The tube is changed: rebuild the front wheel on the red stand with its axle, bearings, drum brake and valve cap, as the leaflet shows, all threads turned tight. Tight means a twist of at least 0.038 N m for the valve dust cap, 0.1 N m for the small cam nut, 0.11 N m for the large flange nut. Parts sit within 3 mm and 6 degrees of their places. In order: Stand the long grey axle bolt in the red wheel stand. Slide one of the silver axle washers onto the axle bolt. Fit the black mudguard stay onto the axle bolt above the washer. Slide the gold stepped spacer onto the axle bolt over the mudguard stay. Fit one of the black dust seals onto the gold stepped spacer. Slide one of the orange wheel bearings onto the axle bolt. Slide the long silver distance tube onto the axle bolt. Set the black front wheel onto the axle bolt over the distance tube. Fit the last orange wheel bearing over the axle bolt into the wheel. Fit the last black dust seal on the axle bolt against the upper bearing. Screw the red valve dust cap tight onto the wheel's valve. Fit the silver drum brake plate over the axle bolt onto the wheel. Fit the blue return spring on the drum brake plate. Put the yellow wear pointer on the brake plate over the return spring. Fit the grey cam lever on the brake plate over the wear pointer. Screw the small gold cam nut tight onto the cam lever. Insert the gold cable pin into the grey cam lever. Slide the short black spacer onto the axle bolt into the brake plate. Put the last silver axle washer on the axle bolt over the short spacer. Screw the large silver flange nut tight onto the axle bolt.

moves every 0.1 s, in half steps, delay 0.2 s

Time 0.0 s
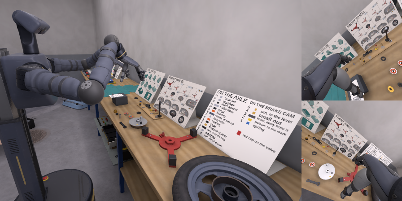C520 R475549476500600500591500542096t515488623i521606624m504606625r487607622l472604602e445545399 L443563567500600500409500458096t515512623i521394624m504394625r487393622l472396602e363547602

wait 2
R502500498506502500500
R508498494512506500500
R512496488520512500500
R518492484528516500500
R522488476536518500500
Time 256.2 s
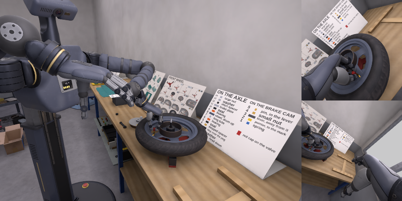C520 R474538346525597507593474527096t515489624i521603625m504605626r487605622l472603603e374525299 L507599429500600500401500484005t515465625i524445626m507444625r490460566l478461559e497538504

L500500502500556500500t500493498r500500497l501500497
L502500502500594500500i499503499r500500497e480470588
L502500504500610500500t500493498l500500498
L500500504500610500500t499492498i499504499r500500497l500500498e468470586
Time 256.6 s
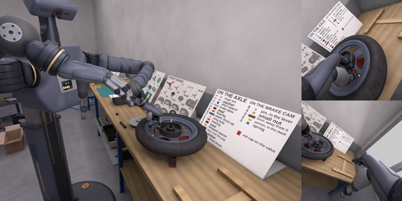C520 R474538346525597507593474527096t515489624i521603625m504605626r487605622l472603603e374525299 L507599429499600500401499512003t516462624i524444625m506444625r490460562l479461556e495535514

L500500502498596500500t499491497i499505498m500504498l500499498e476462558
L502500500498584502500r500499497l501499498
Re502504498 L500500500498576502500l500499498e492460516
L502498500498566500500l500499498
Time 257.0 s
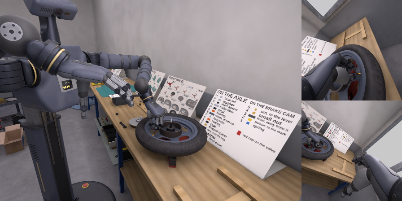C520 R474538346525597507593474527096t515489624i521603625m504605626r487605622l472603603e374526299 L507600430500600501436499577003t516462624i524444625m506444625r490460559l479460554e490528526

L502498502498560500500m500504499r500499499
L502498500500558500500
L502500500500560500500e504532498
L500500498498564500500t499492497r499499499l500499499e502566496
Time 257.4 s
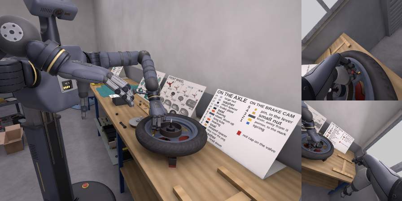C520 R474538346525597507593474527096t515489624i521603625m504605626r487605622l472603603e374526299 L507599430499600501481499598003t516462624i524444625m506444625r490459557l478459552e490522526

Re498496500 L500500500498570500500e502580488
L500500500500576500500
L500500500500592500500
L500500498500606500500
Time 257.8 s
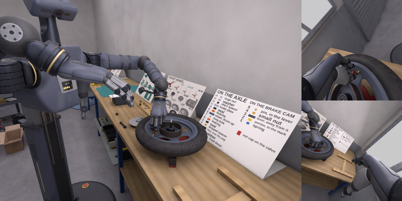C520 R474538346525597507593474527096t515489624i521603625m504605626r487605622l472603603e374525299 L508599430500600500530500595003t516462624i524444625m506445626r490458556l478458551e491536522

L500500498500612500500
L500500498500614498500e526500396
L500500498502614498500e520484394
L500498498502598498500t499494498i499503499m500502499
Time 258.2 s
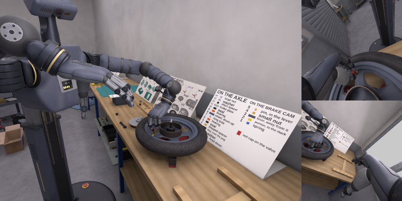C520 R474538346525597507593474527096t515489624i521603625m504605626r487605622l472603603e374526299 L508600430500600499589500545003t516462624i524444625m506445625r490458556l478458551e497539503

L500498500502556500500t500499500i500501500m500501500e506486448
Lt500501500i500499500m500499500
L500498502t500502500i500497500m500497500
Lt500503500i500496500m500496500
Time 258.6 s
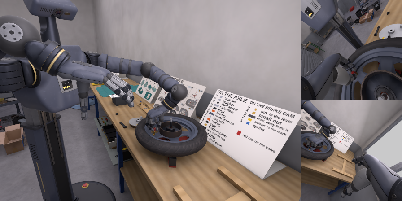C520 R474539346525597507593474527096t515489624i521603625m504605626r487605622l472603603e374526299 L508600429499600499600501490004t516464625i524444625m506445626r490458556l478458551e498537491

Lt499505500i500494500m500493500r500500501l500500501
Lr500500503l500502504
Lr500501503l501503504
Lr500502507l500501503
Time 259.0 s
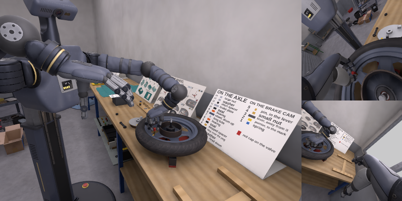C520 R474538346525597507593474527096t515489624i521603625m504605626r487605622l472603603e374526299 L508599429500600500600500490016t516469625i524438625m506438625r490458558l478459552e498537491

Lr500501505l500500502
Lr500500504l500500502
Lr500500502
Lr500500502l501500502
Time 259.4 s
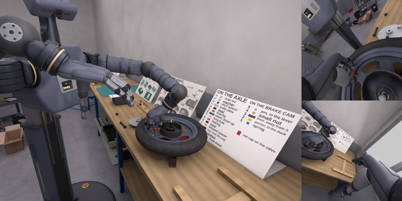C520 R474538346525597507593474527096t515489624i521603625m504605626r487605622l472603603e374526299 L508599429500600500600500490018t515470625i524437625m506437625r490460564l478460556e498537491

hold
Ll500500502
L500500500500486498500l500500501
L500500500500444498500
L500500502500406500500l501501501e490508582
L500500504498390500500
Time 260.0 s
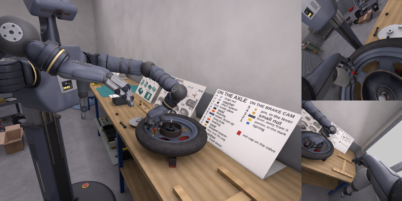C520 R474538346525597507593474527096t515489624i521603625m504605626r487605622l472603603e374526299 L508599429501600500600499500018t515470625i524437625m506437625r490460566l478460559e498537495

L500500504498386500500e476492606
L500498502498386500500
L500496500498392500500
L498498500498408500500e476470564
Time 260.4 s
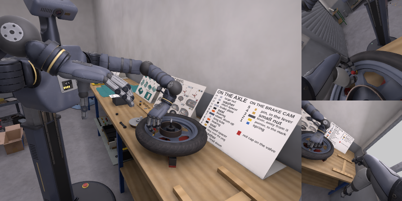C520 R474538346525597507593474528096t515489624i521603625m504605626r487605622l472603603e374526299 L508600430501600501568499573018t515470625i524437625m506437625r490460566l479461560e493536517

L498498500498420500500
L498500500498428500500
L498500500498434500500e494462516
L498500500500438500500
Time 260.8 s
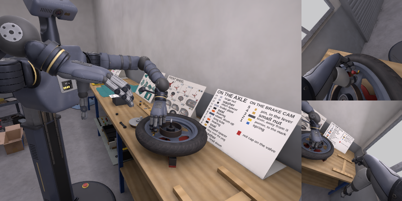C520 R474538346525597507593474527096t515489624i521603625m504605626r487605622l472603603e374526299 L508600430500600501501499600018t515470625i524437625m506437625r490460566l479461560e489530527

L498498498500438500500
L498500500500436500500
L500500500500430500500
L502500500500424500500
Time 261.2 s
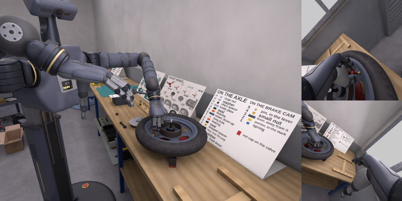C520 R474538346525597507593474527096t515489624i521603625m504605626r487605622l472603603e374526299 L507599430499600501455499589018t515470625i524437625m506437625r490460566l479461560e489528528

L502500498500414498500
L500500498500400498500e526530434
L500498496500390500500
L500498496500386500500e530530394
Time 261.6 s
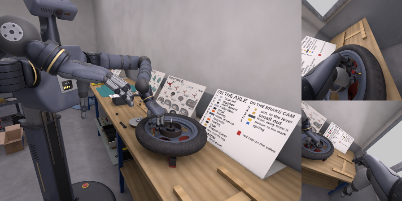C520 R474538346525597507593474527096t515489624i521603625m504605626r487605622l472603603e374525299 L507600430499600500415499553018t515470625i524437625m506437625r490460566l479461560e492534520

L500502498502412500500t500494500i500505500m500505500
L500500500504458500500
Lt500494500i500505500m500505500
Lt500494500i500505500m500506500
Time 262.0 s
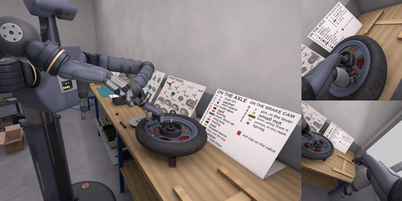C520 R474538346525597507593474527096t515489624i521603625m504605626r487605622l472603603e374526299 L507599429500600499401499485013t515467625i524440625m506439626r490460566l479461560e496539505

Lt499500500i500505500m500505500
L500502500i500506500m500506499
L500502500500500500500t500493498i499502499m500502499
Lt501487496i499502498m500502498r500500498l500499498
